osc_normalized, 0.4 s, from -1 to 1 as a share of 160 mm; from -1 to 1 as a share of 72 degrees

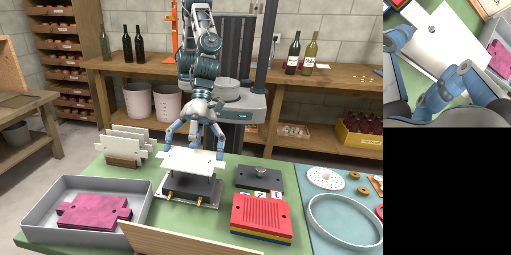R 559 -42 117, 61 -1 -79, -2 -100 0, 137, tips 0 -78 158, -23 0 97, 0 78 157, 14 0 130. Base. Camera 1117 77 510, -86 -19 -48, -22 98 1

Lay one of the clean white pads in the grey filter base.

[0.003, 0.004, -0.168, 0.000, 0.000, 0.000, -0.53, 0.000, 0.000, 0.000, 0.000, 0.000, 0.000, 0.000, 0.000, 0.000, 0.000, 0.000, 0.000, 0.000, 0.000, 0.000]
